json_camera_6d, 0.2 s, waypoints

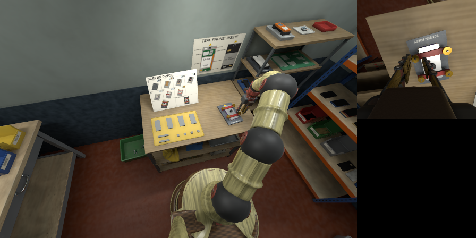R 511 -66 1088, 0 53 85, -100 8 -5, 34. Base. Camera 967, 0 -54 -84
{"arm": {"position": [0.511, -0.066, 1.088], "rotation": [0.099, 0.843, -0.529, -0.995, 0.085, -0.052], "gripper": 0.034}, "base": [0.000, 0.000, 0.000]}

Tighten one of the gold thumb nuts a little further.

{"arm": {"position": [0.502, -0.072, 1.087], "rotation": [0.414, 0.770, -0.485, -0.910, 0.350, -0.221], "gripper": 0.034}, "base": [0.000, 0.000, 0.000]}
